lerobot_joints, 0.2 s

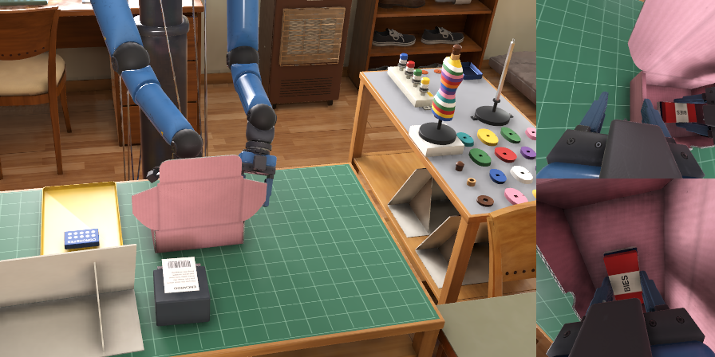R joints -20 37 43 -1 -77 -69, 608 -23 37, 5 0 -100, 100 0 5, 49. L joints -3 6 87 14 -53 -6, 617 146 83, 64 -22 -74, -14 -98 17, 60. Torso joints 757. Base. Camera 2059 -242 1190, -79 23 -57, 24 97 6
{"right_j1.pos": -20.4, "right_j2.pos": 36.8, "right_j3.pos": 42.9, "right_j4.pos": -0.8, "right_j5.pos": -76.8, "right_j6.pos": -69.4, "right_grip.pos": 52, "left_j1.pos": -3.0, "left_j2.pos": 6.4, "left_j3.pos": 87.1, "left_j4.pos": 13.6, "left_j5.pos": -52.9, "left_j6.pos": -5.5, "left_grip.pos": 64, "t1.pos": 757.0, "forward.pos": 0.0, "left.pos": 0.0, "turn_left.pos": 0.0}

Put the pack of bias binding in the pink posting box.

{"right_j1.pos": -20.3, "right_j2.pos": 37.1, "right_j3.pos": 42.0, "right_j4.pos": -0.8, "right_j5.pos": -76.2, "right_j6.pos": -69.5, "right_grip.pos": 66, "left_j1.pos": -3.5, "left_j2.pos": 6.8, "left_j3.pos": 85.7, "left_j4.pos": 12.1, "left_j5.pos": -52.6, "left_j6.pos": -5.0, "left_grip.pos": 64, "t1.pos": 756.5, "forward.pos": 0.0, "left.pos": 0.0, "turn_left.pos": 0.0}
